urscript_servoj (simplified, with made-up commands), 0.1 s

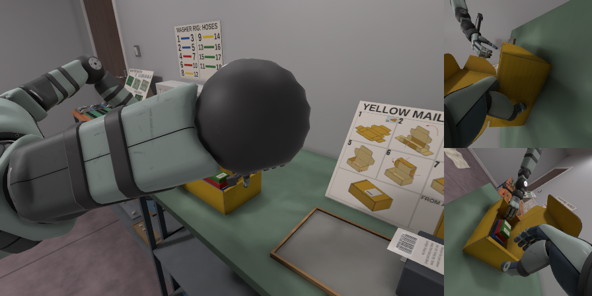R joints 124 50 36 107 3 -21 -99, 505 -142 967, 21 23 -95, 24 93 28, 45, tips 13 11 104, 18 68 105, 3 68 105, -11 67 102. L joints 114 29 15 98 -30 -10 -110, 535 120 877, 43 -18 -88, -2 98 -21, 3, tips 10 -35 102, 17 -49 105, 3 -50 105, -11 -52 103. Torso joints 728. Base. Camera 109 -563 1317, 57 71 -41, 76 -65 -6
right: servoj([2.1663, 0.8715, 0.6241, 1.8728, 0.0462, -0.3619, -1.7347])
right: rq_move(114)
right: set_thumb([0.013, 0.011, 0.104])
right: set_index([0.018, 0.068, 0.105])
right: set_middle([0.003, 0.068, 0.105])
right: set_ring([-0.011, 0.067, 0.102])
left: servoj([1.9949, 0.5022, 0.2610, 1.7041, -0.5169, -0.1703, -1.9198])
left: rq_move(247)
left: set_thumb([0.010, -0.035, 0.102])
left: set_index([0.017, -0.049, 0.105])
left: set_middle([0.003, -0.050, 0.105])
left: set_ring([-0.011, -0.052, 0.103])
set_torso([0.728])
set_base([0.000, 0.000, 0.0000])

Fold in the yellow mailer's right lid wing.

right: servoj([2.1669, 0.7718, 0.6113, 1.8517, 0.0578, -0.3793, -1.8299])
right: set_thumb([0.013, 0.010, 0.104])
right: set_ring([-0.011, 0.068, 0.102])
left: servoj([1.9504, 0.4943, 0.2631, 1.6760, -0.5146, -0.1653, -1.9274])
left: rq_move(255)
left: set_thumb([0.019, -0.070, 0.077])
left: set_index([0.017, -0.026, 0.092])
left: set_middle([0.004, -0.037, 0.099])
left: set_ring([-0.010, -0.045, 0.100])
set_torso([0.727])
set_base([0.000, 0.000, -0.0002])
